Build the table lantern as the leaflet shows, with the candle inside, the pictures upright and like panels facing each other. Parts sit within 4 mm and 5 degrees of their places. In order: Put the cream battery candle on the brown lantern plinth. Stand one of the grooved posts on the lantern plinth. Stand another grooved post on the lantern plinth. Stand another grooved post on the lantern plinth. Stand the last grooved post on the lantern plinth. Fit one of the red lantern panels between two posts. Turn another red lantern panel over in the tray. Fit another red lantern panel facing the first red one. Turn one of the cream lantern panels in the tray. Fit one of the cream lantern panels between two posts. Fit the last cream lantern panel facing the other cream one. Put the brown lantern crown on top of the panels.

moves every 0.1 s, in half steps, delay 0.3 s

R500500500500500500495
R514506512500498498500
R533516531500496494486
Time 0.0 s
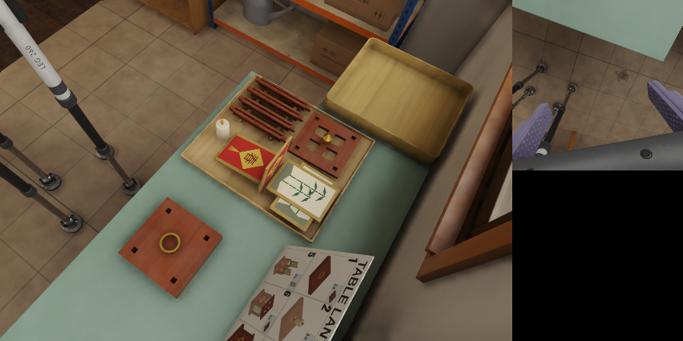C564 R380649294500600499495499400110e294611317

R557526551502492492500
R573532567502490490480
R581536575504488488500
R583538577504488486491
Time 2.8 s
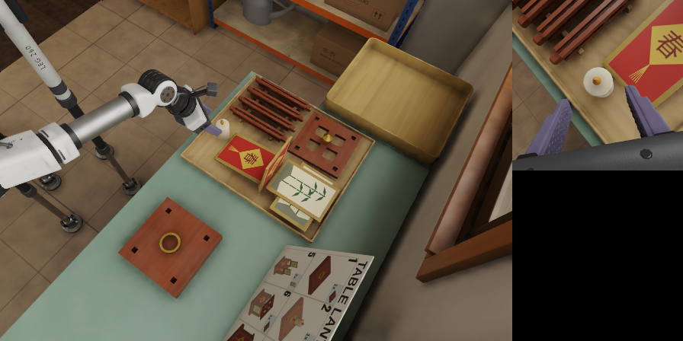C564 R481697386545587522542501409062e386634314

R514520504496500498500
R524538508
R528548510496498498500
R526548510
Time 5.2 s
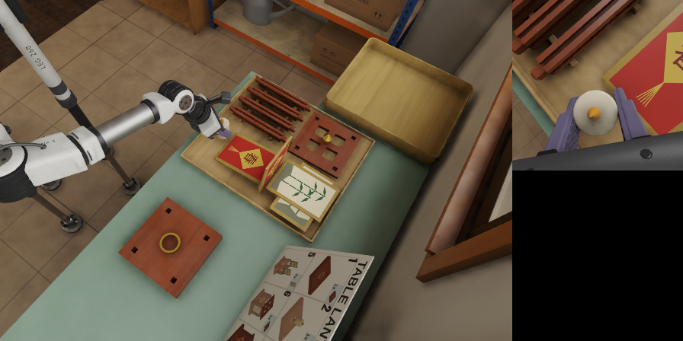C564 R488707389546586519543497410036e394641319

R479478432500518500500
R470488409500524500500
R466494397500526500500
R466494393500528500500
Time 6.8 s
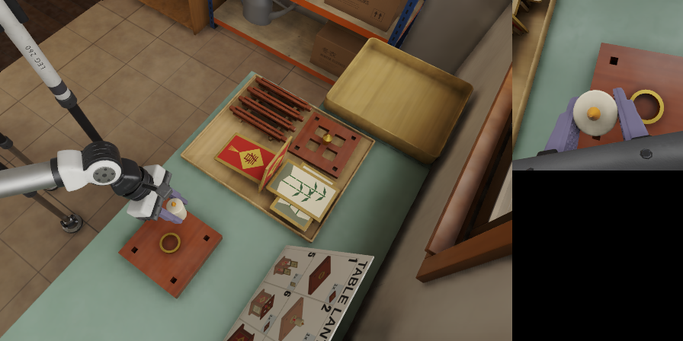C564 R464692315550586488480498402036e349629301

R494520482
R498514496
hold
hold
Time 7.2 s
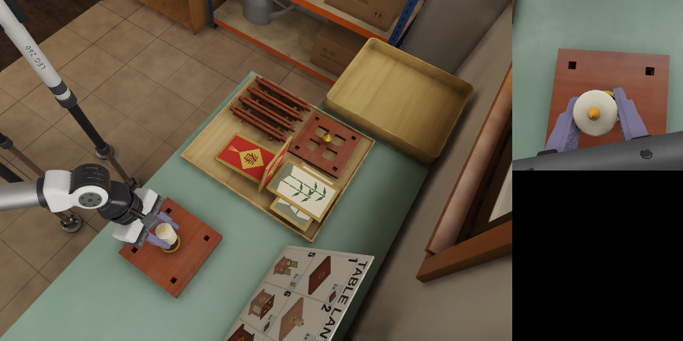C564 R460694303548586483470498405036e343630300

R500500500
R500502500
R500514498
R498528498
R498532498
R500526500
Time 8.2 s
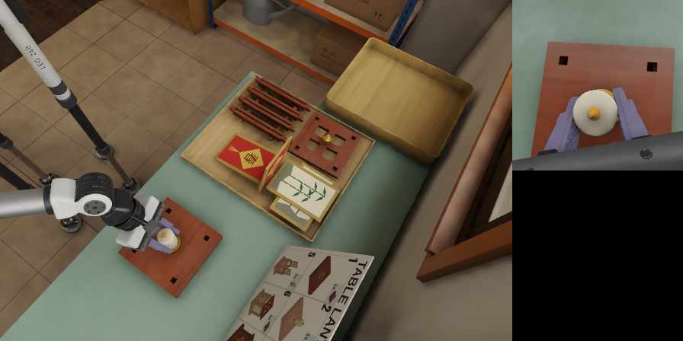C564 R459701303548586483470498405036e343634299

hold
hold
R500504500500502502522
hold
R500504500500500500500
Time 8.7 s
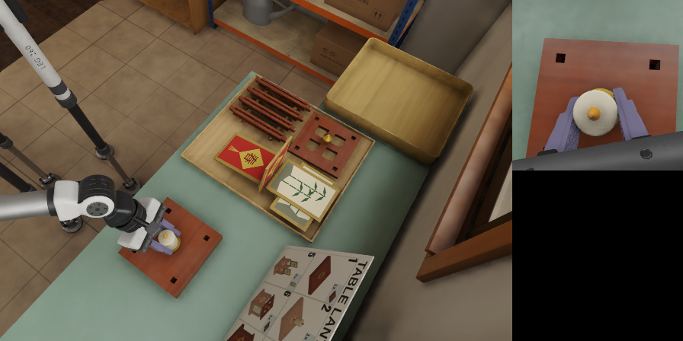C564 R459704303548586483470498405036e343635299

hold
hold
hold
hold
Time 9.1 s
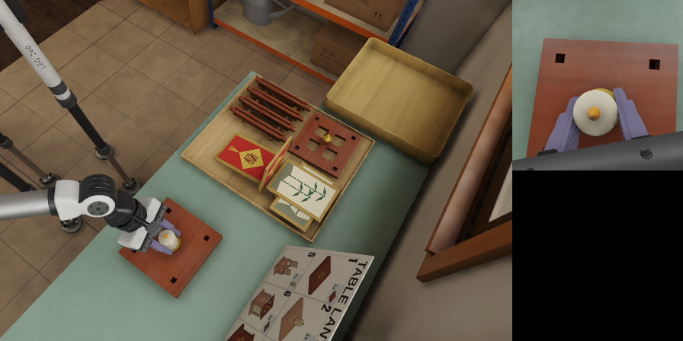C564 R459704303548586483469498405040e344635299

hold
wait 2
R486476504
R476454508e474466504
R476444508e474460506
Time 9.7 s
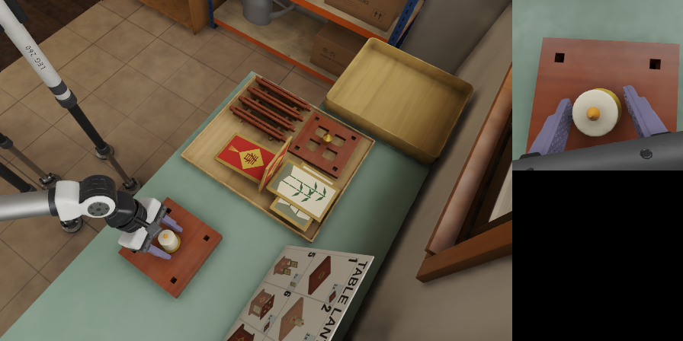C564 R459704303548586483469498405058e344635299

R488452502498502498496
R510460490496502496500
R528468482494504494491
R544476481492504492500
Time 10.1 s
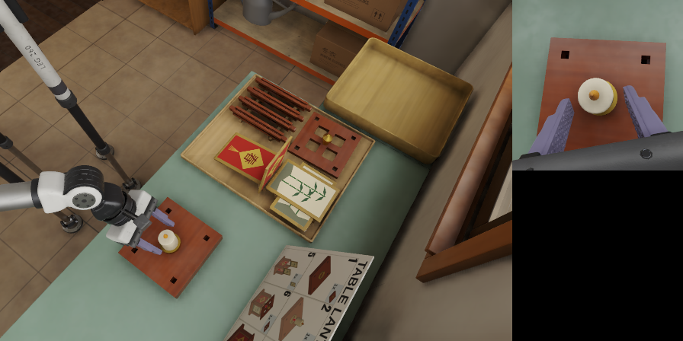C564 R455695304548586482469498405058e340630300

R552486487492506490492
R550494507494506490500
R543500531494506490495
R537506563494506490500
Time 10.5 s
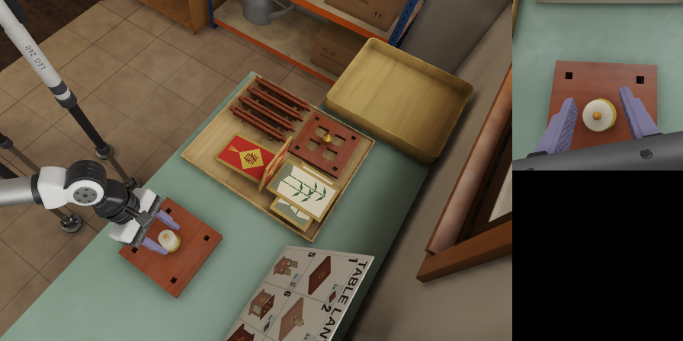C564 R462689301551583477466495406045e342627300

R532512589494508488496
R530514601494508488500
R528514605496506488500
R528514605496506488500
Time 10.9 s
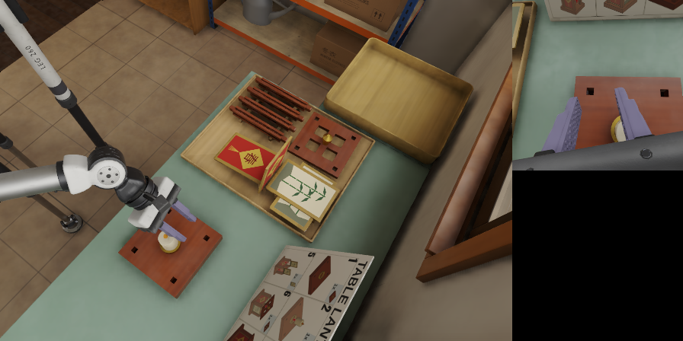C564 R471689309556578471462494408036e351628301

R528516605496508488500e578516523
R530516605496508490500
R530514605496506490500
R530514605496506490500
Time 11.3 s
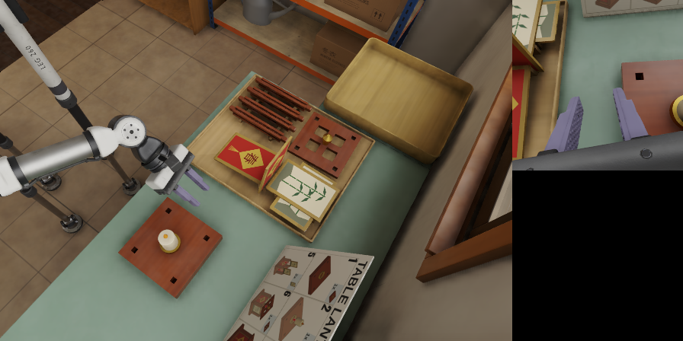C564 R477692331562571466456495410036e363632304

R528514605496506488500
R528512605496506488500
R526510604496506490500e589516570
R524508606494508490500e587514576
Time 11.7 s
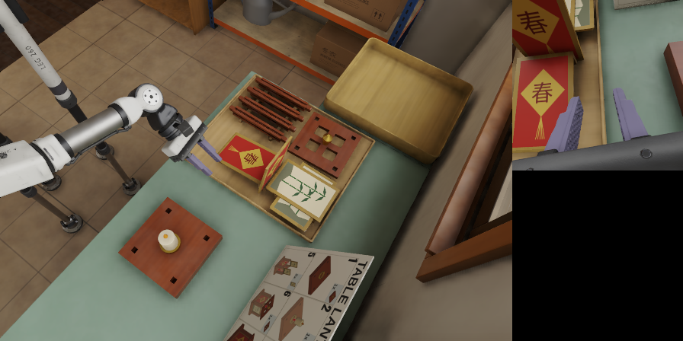C564 R483696353565565461452496413036e382636311

R524506606494506490500
R524508606496506490500
R526510602496506490500
R528514597496506492500e562506597
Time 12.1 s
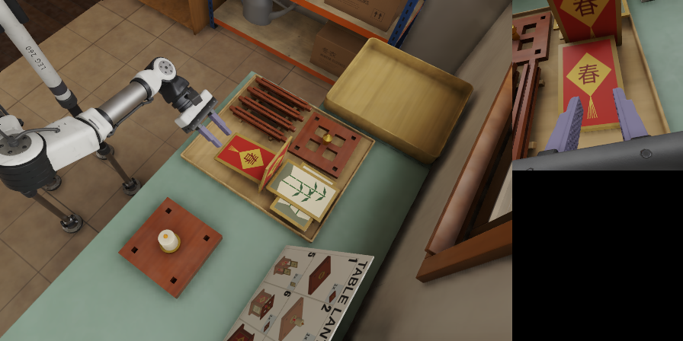C564 R489697376568558456447497415036e400641325

R529518585496506492500e554490599
R529520561496504492500
R527524534
R524526508500500498500
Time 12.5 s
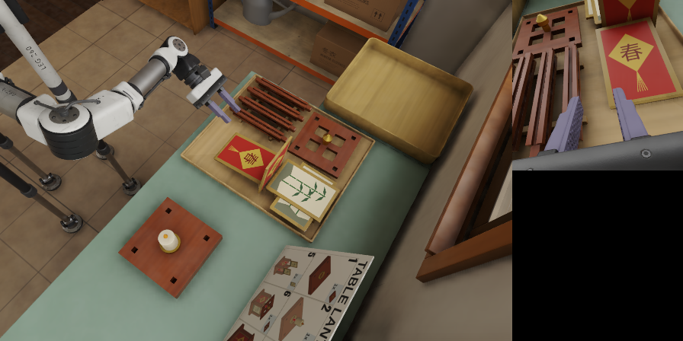C564 R495700396570552451443499418036e415645344

R518522496
R510512494
hold
hold
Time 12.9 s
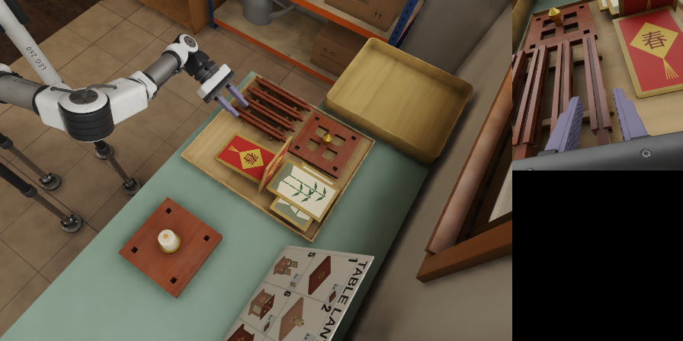C564 R500704402571549449442500419036e420647355

hold
R514508492502500498500
R526516484
R532522481502498498500
R530520481
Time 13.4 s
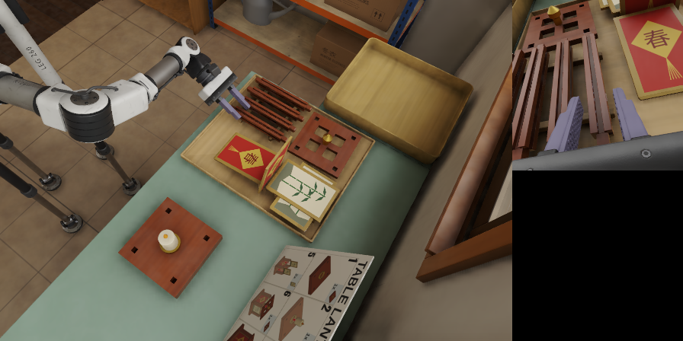C564 R501705402571549450442500418036e420648355

R522516484
R514510488
R508506494
hold
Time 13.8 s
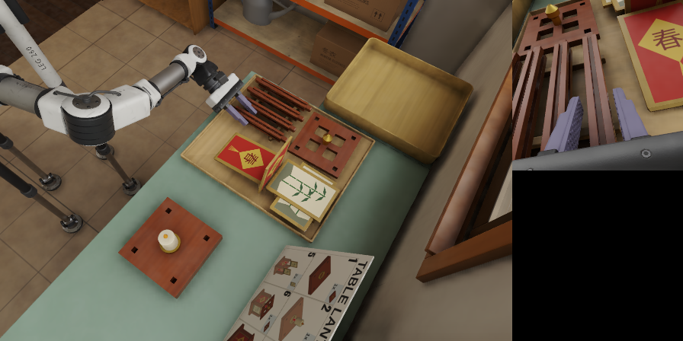C564 R507709398572549451443502418036e420650355

hold
R498500502500500500464
hold
hold
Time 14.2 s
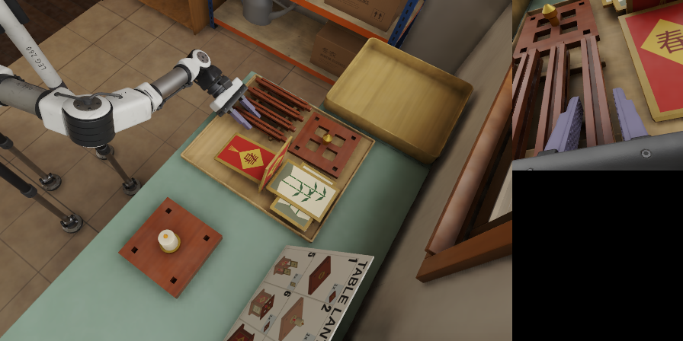C564 R509711397572549451443502418036e420651354

hold
hold
hold
hold
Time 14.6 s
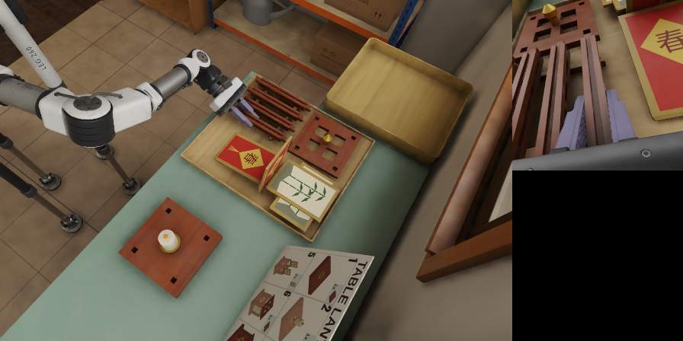C564 R509711397572549451443502418022e420651354

hold
R500476500
R500454498
R494442492498498504500
R484448484498494508500e486454472
R470454471496488518500
R459458459496482524500
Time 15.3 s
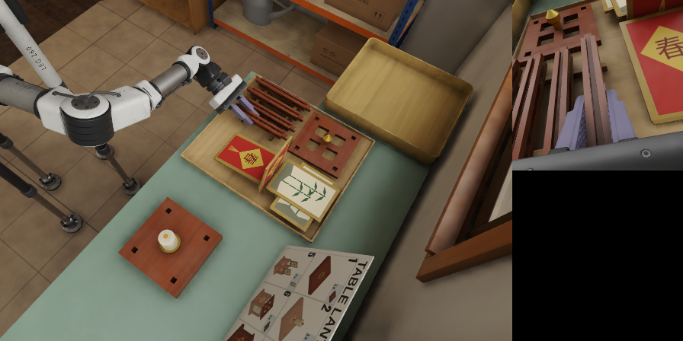C564 R509706397572549451443502418022e420649354

R451464453496478528500
R447470449495478530500
R445474447493478532500
R445474447493476532500
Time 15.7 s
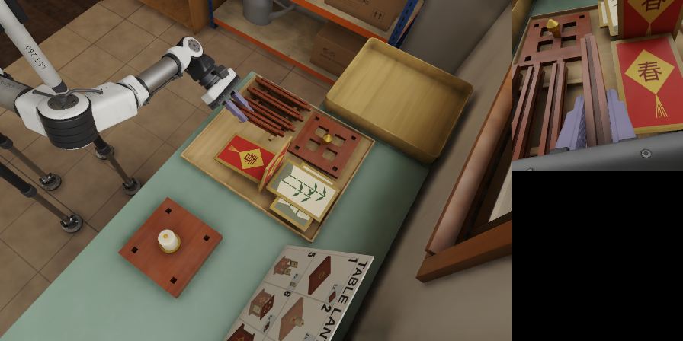C564 R503696392570556455450493414022e415639345

R445476447493476530500
R445476447495478530500e439454451
R445476447495478532500
R445474445493478532500
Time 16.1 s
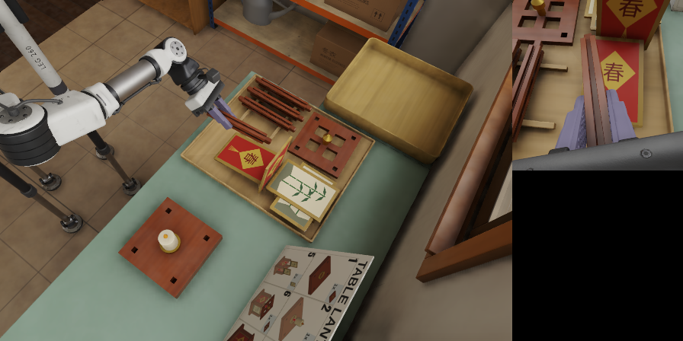C564 R492691381562569464468480407022e403629331

R445476445493476532500
R445476443495478532500e443492461
R445476443495478530500e447510461
R445478441495478530500e449506467
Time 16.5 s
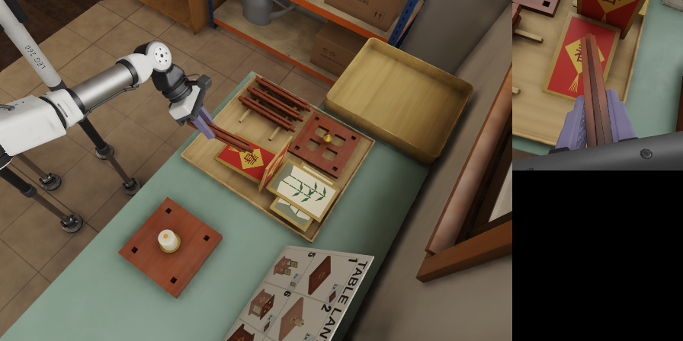C564 R480686370551581470489471405022e390620321

R445478441493478532500
R445476441493478532500
R447478441493478532500
R447480437495478532500
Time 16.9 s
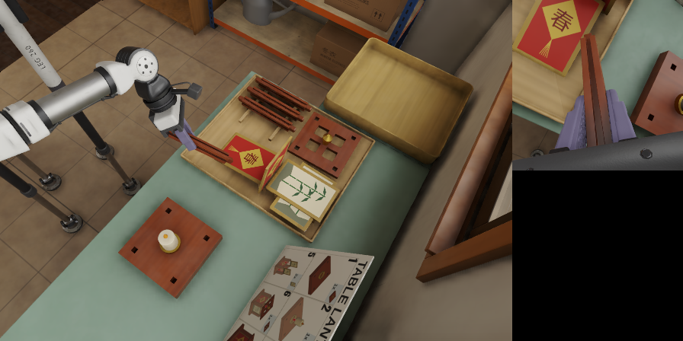C564 R468681358537589474512468406022e379620314

R449480437495478532500e468514481
R449480437493478530500e472524480
R453484433493478530500
R455486431493478532500
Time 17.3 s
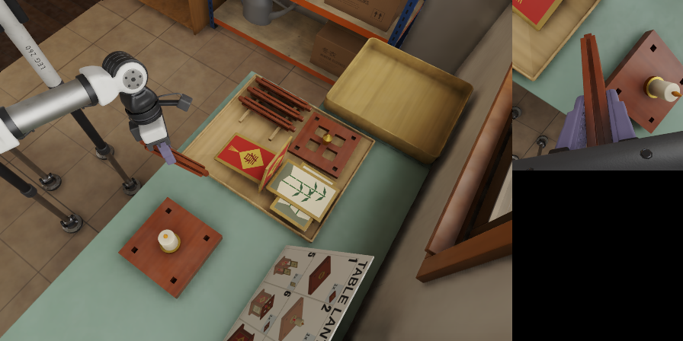C564 R457676345519595475534470411022e370616310

R459490429493478532500
R463492425491478532500
R469494421491476530500e490476506
R473496420491478530500
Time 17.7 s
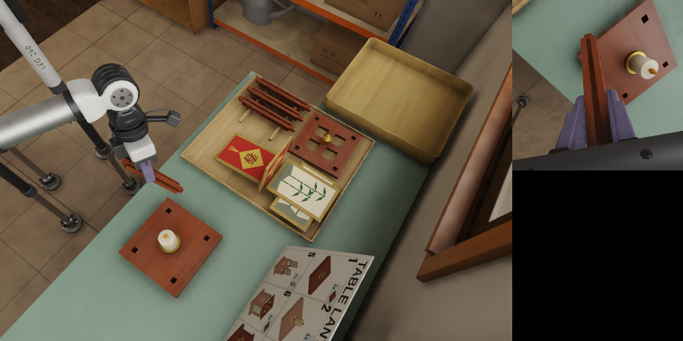C564 R447673331502596473554476419022e364618307

R473498420491478530500
R477502424491478530500
R481508434494482526500
R485512448496486520500
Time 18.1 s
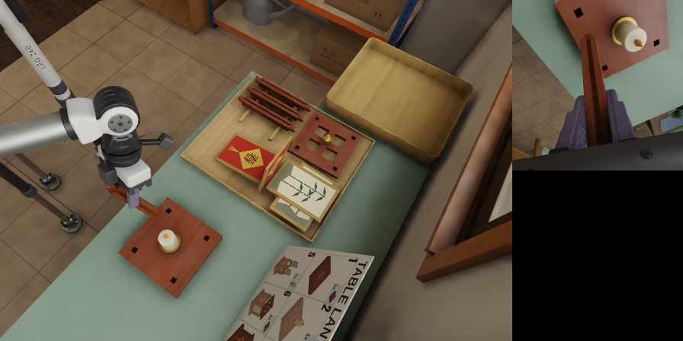C564 R440671315485593467571486431022e362614308

R491516466496490512500
R496518484
R498514496498498502500
hold
